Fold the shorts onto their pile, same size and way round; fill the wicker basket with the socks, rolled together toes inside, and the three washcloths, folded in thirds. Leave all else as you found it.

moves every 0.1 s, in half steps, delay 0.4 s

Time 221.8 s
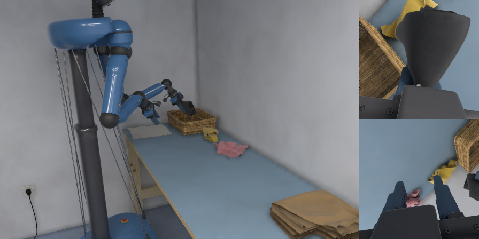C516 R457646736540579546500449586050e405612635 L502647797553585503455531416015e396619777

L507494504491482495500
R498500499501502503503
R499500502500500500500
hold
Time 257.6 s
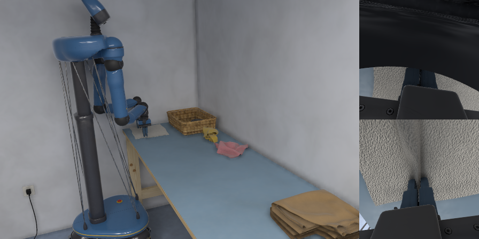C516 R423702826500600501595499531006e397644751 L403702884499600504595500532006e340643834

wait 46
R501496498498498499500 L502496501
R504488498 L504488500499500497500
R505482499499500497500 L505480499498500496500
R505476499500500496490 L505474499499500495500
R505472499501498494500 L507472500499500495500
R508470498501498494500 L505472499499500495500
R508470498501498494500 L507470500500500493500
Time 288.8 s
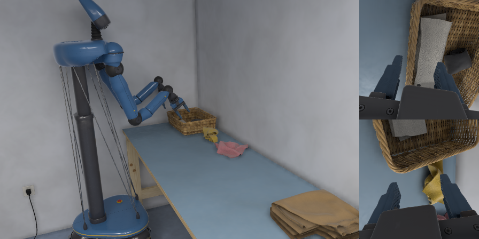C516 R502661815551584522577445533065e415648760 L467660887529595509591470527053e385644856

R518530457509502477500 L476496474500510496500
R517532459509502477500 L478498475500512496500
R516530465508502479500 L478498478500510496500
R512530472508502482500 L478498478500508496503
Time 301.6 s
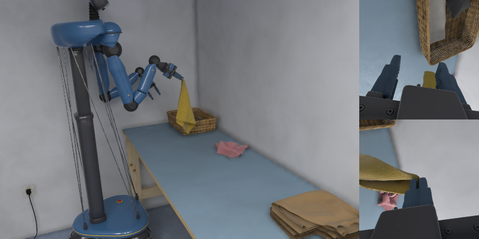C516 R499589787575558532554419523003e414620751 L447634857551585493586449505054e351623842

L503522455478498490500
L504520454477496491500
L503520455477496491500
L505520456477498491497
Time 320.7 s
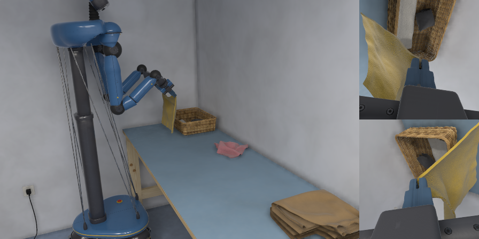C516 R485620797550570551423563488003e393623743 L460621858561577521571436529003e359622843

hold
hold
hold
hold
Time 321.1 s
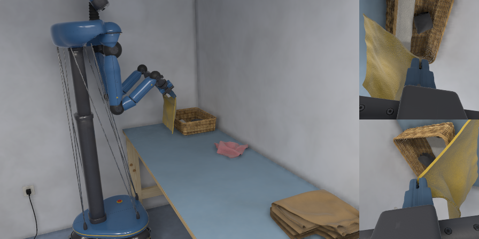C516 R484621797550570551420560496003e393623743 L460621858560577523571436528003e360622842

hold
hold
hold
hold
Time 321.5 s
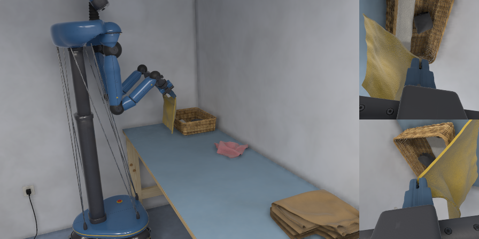C516 R484621797550570551420560496003e393623743 L460621858560577523571436528003e360622842

hold
hold
hold
hold
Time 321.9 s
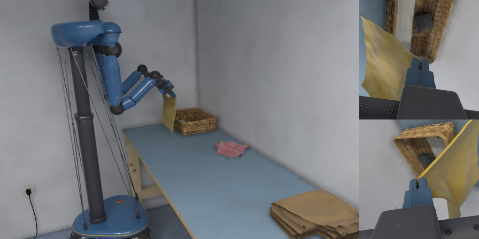C516 R484621797550570551420560496003e393623743 L460621858560577523571436528003e360622842

hold
hold
hold
hold
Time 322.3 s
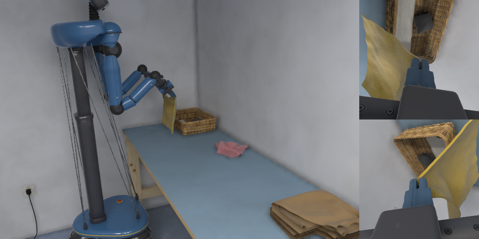C516 R484621797550570551420560496003e393623743 L460621858560577523571436528003e360622842

hold
hold
hold
R503500506 L502500508
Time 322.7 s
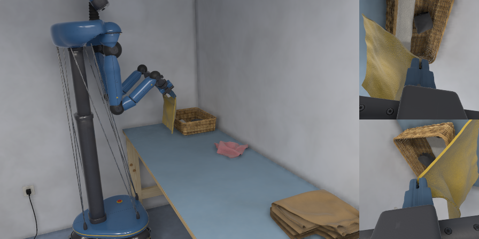C516 R484621797550570551420560496003e393623743 L460621858560577523571436528003e360622842

R505500515 L503500518
R506500522 L505502524
R508502526498500499500 L507502527
R510502527 L507502532
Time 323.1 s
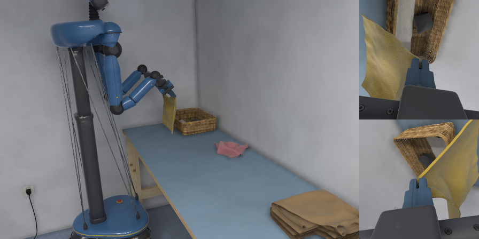C516 R484621798550570551420560496003e393623743 L460621859560577523571436528003e360622842

R509502528497500501500 L507502535
R508502530 L507500535503498499500
R508500530498500499500 L507500535
R509502528 L506502534
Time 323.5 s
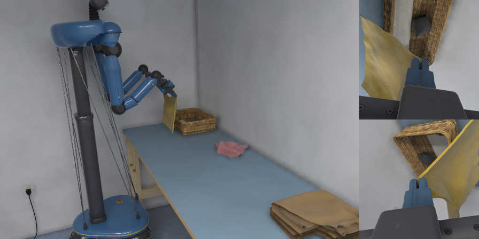C516 R486621802550571550420560495003e395623744 L462621864560577523571436528003e361622843

R507502527498500499500 L505504531
R505504526 L503502530
R504502525 L503502527
R502504520500500500500 L501504522
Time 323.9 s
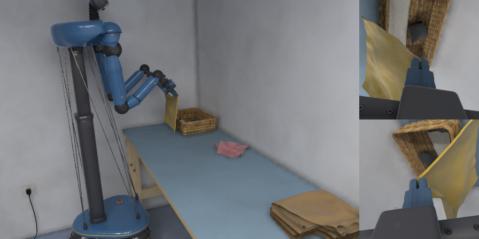C516 R488622809550571549420560494003e399623746 L463622872560576524571435528003e363622844

R498504515 L499504518
R496506511 L497506512
R495510509 L495510509
R496514507499500502500 L493514508499500502500
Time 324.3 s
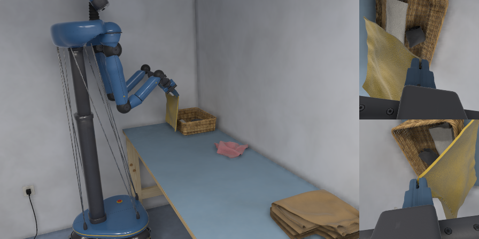C516 R489623815550572548421560493003e402622749 L464623878560576524571435528003e364622846

R496518507 L495518509
R495518504499500502500 L496518507499500502500
R495520501 L496518502
R493518500500498504500 L492518498501502503500
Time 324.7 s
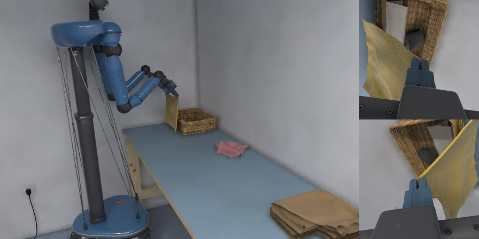C516 R489625817550572548420560493003e402622749 L464625881560576524571436528003e364622846

R490516497 L489518496500502504500
R483516493498500503500 L483516493
R477516491498500503500 L477516491498500503500
R474516489498498503500 L474516489498500503500
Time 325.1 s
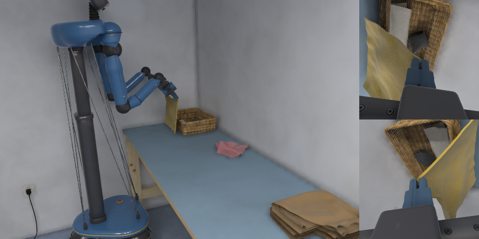C516 R488629818549573548420559492003e401622748 L463629882559578523572437529003e362622846

R472518488500498504500 L471518490500500504500
R469520489500498504500 L472518488500500504500
R469520489498498503500 L472520488498500503500
R472522488498498503500 L472522488498500503500
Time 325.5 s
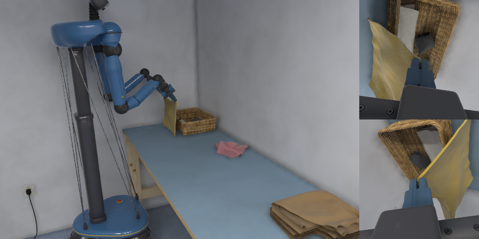C516 R484633817546575547418557491003e399623747 L459633880556580522574439529003e359622845

R474524489499500506500 L473524491500500504500
R473526491499500506500 L471526490499500506500
R473524491498498503500 L474524489
R483514493 L483514493498500503500
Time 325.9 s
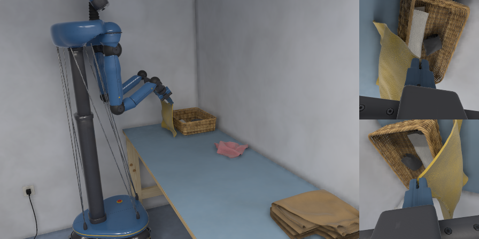C516 R477637814544576547417555489003e393623743 L452637878554581522576442530003e352623843

R495504497 L495504497
hold
hold
hold
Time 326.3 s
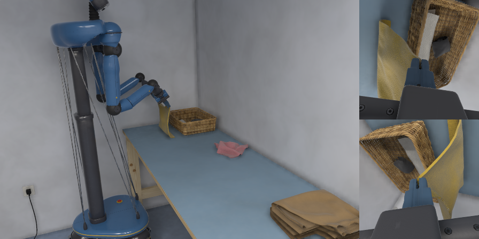C516 R472642812541578547415552487003e388622739 L447642876552583521577444530003e346623841

R487512495498500503500 L487512495
R474526489497498505500 L473526491500502504500
R466530487498498503500 L468530488499502506500
R466530487498498503500 L466532487497500505500
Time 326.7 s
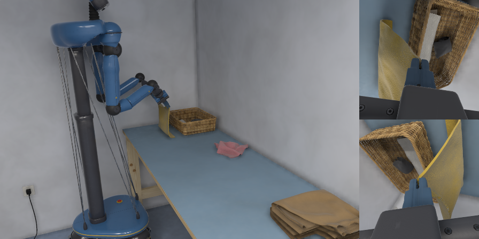C516 R472643812541578547415552487003e388622738 L447643876551584520578445531003e346623841

R468532488495498504500 L469532486498500503500
R469534489495498504500 L470534487499500506500
R470534487497498505500 L469534489499500506500
R469534486497498505500 L468534488497500505500
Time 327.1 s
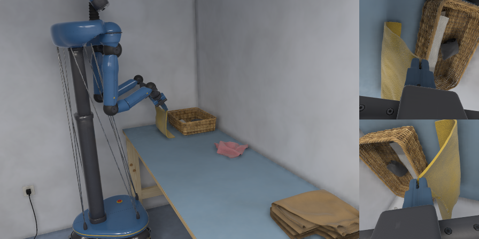C516 R466648810539580546414550486003e384622735 L441648874549585519579447531003e341622839

R466534487495498504500 L466534487497500505500
R466534487495498504500 L466534487499500506500
R467534485 L469532486
R468532488498498503500 L469532486498500503500
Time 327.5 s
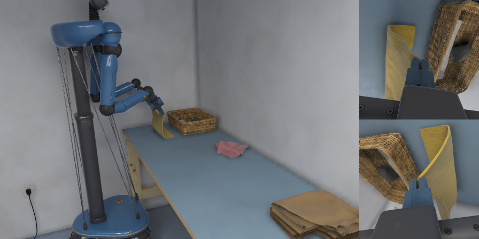C516 R460655807535583544413546483003e379620731 L435656871546587518581451532003e334621837

R469532489497498505500 L468532488497500505500
R468532488495498504500 L468534488497500505500
R468532488495498504500 L468534488499500506500
R469532486497500505500 L468532488499500506500
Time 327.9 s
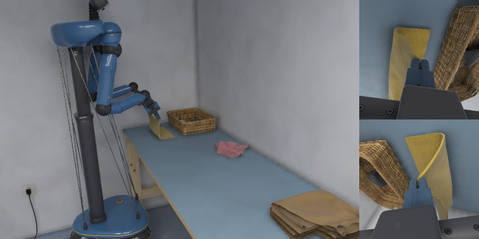C516 R452663804533584542412544481003e375619726 L427663868543589518583454532003e327619835

R467534485497498505500 L466532487497500505500
R464534486495498504500 L464534486497500505500
R464534486495498504500 L464534486499500506500
R466534487495498504500 L466532487499500506500
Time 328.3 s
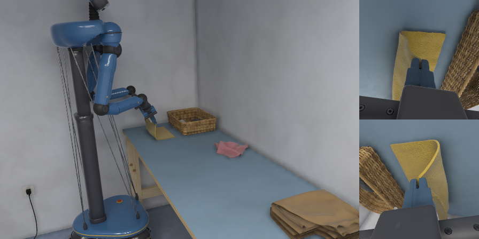C516 R445670802530587540411540478003e373617721 L420670865539591516584458533003e321617833

R466532487495498504500 L466534487497500505500
R468532488495498504500 L469534486497500505500
R468532488495498504500 L469532486
R468530488 L470530487498500503500
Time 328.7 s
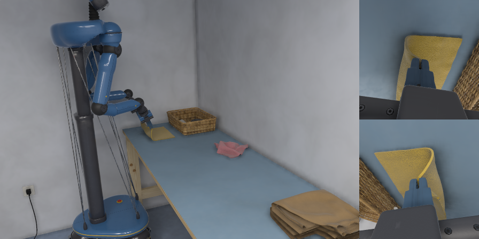C516 R438678799527589538410537476003e371615716 L413678862536592515586461534003e316615832

R472528488498500503500 L471528490
R476526490 L474526489
R476526490 L476526490501500503500
R477526491 L477526491
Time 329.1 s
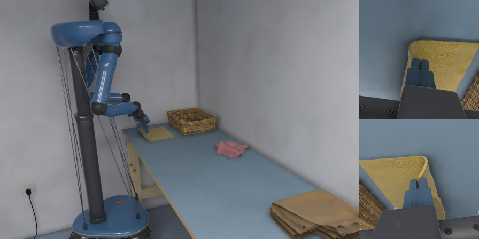C516 R430685796524591535410534474003e372614712 L406685860533593513587464534003e311613831

R479526492 L479524492
R479524492 L479524492
R481522493 L482524492
R483520493 L483520493
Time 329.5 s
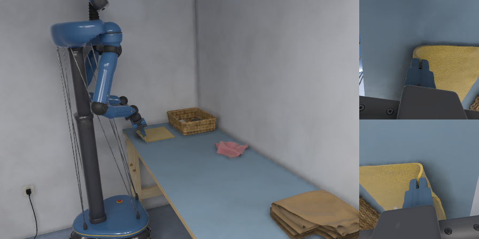C516 R425691794523591534409533474003e374613708 L400691857532594513587466534003e308611831

R487518495 L487516495
R489514496 L490512497
hold
L500502500
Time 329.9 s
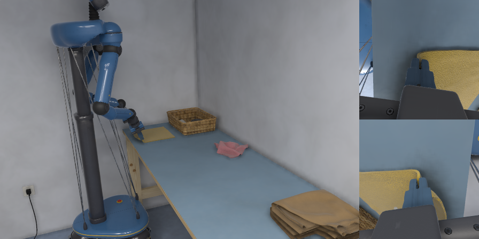C516 R421696792523591535409533474003e377612705 L396697856532594513587466535003e306610832

hold
L500500500
R498500499 L498500499
R490502497499500497500 L490500497499502497500
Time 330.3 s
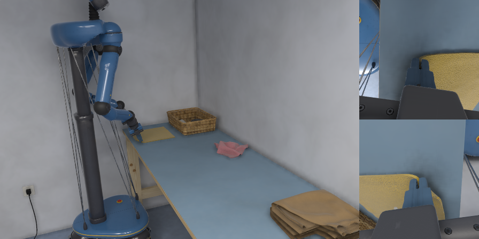C516 R419698791523591535409533474003e379612703 L394699855532594513587466534003e305610832

R483502493501502494500 L482500494501502494500
R480502491501502494500 L481500493502500492500
R482502492501502494510 L482500494501500494510
R489500496500500496506 L486500496499500497506
R495498497500500500518 L494498499500500500518
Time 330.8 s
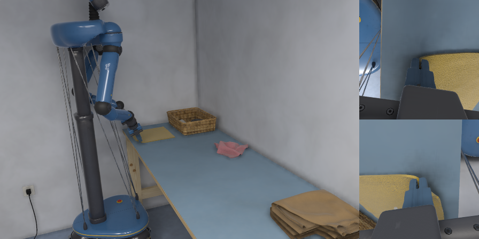C516 R418699791525591534410534474003e380612703 L393699855533593513587464534003e304609832

R497498498 L498498499
R497498501500500500527 L497498498500500500524
R497496501 L497496498
R497494498500500500525 L497494498500500500514
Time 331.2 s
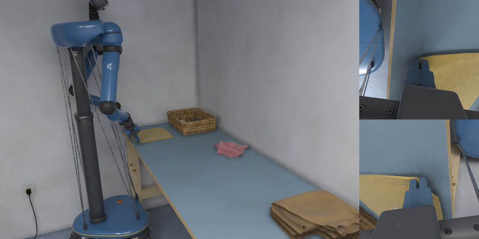C516 R415699789529589535411538475003e389610698 L389699854537592514586461534003e299606831

R495488497499500502500 L495488497
R492482498496498502500 L492484498499500502500
R490482497495498501500 L490478497499500506500
R494488499 L489474496499500506500
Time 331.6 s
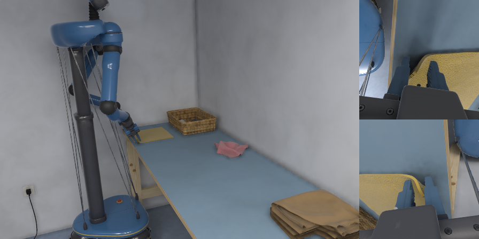C516 R414698789528589535411538476027e389610698 L389698853537592514586461534033e299606832

L492482498
R500498500500500500503
hold
hold
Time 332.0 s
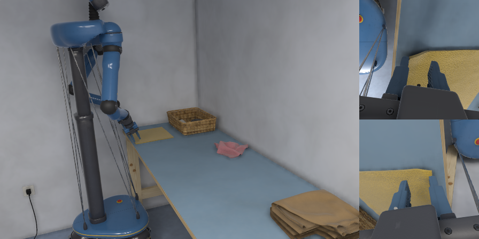C516 R412695788527590533411536474032e391609696 L387694853534593513587463534033e297604833

hold
hold
hold
hold
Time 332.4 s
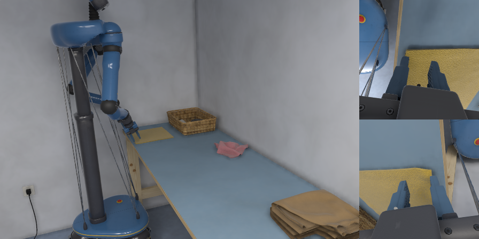C516 R412695789527590533411536474035e391609696 L386693852534593513587464534033e295603833

R508494507489500503505 L511496502496500507507
R515488514479498508511 L521492503495500513513
R521482519472498511500 L528488507494500518500
R524480521470498512515 L533488508492500521517
R524482521471498513500 L534490509491500520500
R526488520478498513500 L533492508492500518500
R527498518486498512500 L531500507494500515500
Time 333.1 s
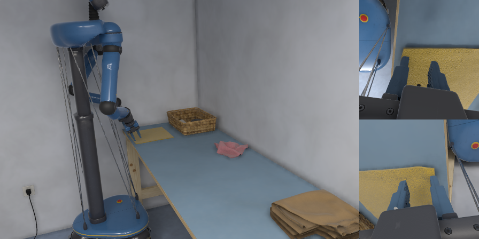C516 R414693790524593526410532471035e388611700 L389692853529595511588469535033e299606832

R527506518492500514500 L531506507495500513500
R527514518495500513500 L530514508495500513500
R529520517496500511500 L530520508496500511500
R528524516495500509500 L528524507496500511500
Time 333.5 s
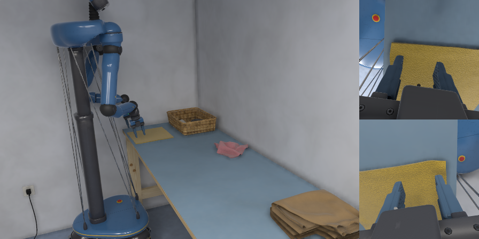C516 R419690794515599507408516464050e385618716 L396690855515599505592484536050e311613832

R524524514496500507503 L526524506497498510503
R519522511497498505500 L520522505499498506500
R512520507500498504500 L511522502498500503500
R503518502 L503520499499500502500
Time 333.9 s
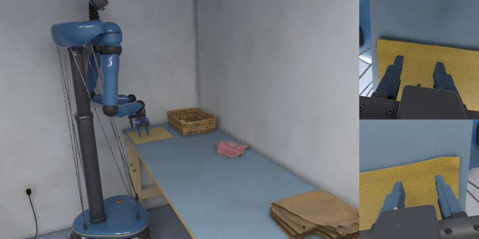C516 R425693798505600502407505463050e386621727 L402693856506600502593494536050e323618835

R500518500 L500516500
R498518499 L500516500
R500514500 L500516500
R500512500 L500512500
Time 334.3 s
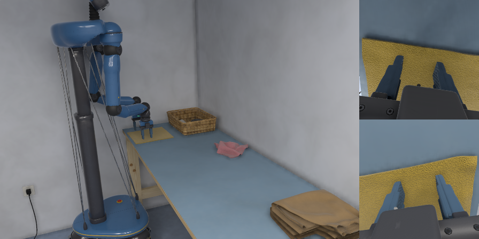C516 R430698801500600500407500463053e389622734 L407698857500600499593500537050e332621837

R502510501 L500508500
R500506500500500500497 L500506500500500500497
hold
hold
